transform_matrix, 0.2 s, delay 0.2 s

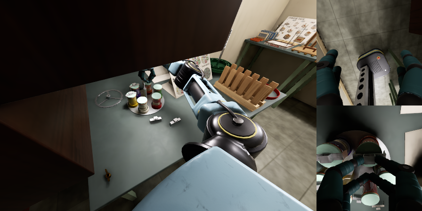R 572 -457 120, 0 -1 -100, -38 -92 1, 16, tips 18 -16 130, 19 17 131, -19 6 127, -19 -5 127. L 203 498 132, 0 0 -100, 87 -50 0, 112, tips 19 66 131, 19 -66 131, -19 -66 131, -19 66 131. Base. Head -47 46. Camera 107 -59 515, 47 -51 -72, -73 -68 0
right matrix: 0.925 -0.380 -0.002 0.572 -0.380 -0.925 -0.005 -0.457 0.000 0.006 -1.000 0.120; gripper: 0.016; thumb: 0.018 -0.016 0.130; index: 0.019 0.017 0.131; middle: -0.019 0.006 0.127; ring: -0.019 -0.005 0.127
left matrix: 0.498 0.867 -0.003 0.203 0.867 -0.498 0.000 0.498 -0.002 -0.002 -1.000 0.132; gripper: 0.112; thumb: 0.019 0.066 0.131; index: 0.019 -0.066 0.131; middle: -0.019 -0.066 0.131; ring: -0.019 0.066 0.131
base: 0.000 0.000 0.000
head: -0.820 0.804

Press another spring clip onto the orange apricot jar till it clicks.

right matrix: 0.925 -0.380 0.003 0.572 -0.380 -0.925 0.000 -0.457 0.003 -0.001 -1.000 0.100; gripper: 0.001; thumb: 0.018 -0.001 0.124; index: 0.019 -0.006 0.121; middle: -0.019 -0.005 0.121; ring: -0.019 0.005 0.121
left matrix: 0.498 0.867 -0.002 0.202 0.867 -0.498 0.000 0.499 -0.001 -0.001 -1.000 0.132
head: -0.818 0.803
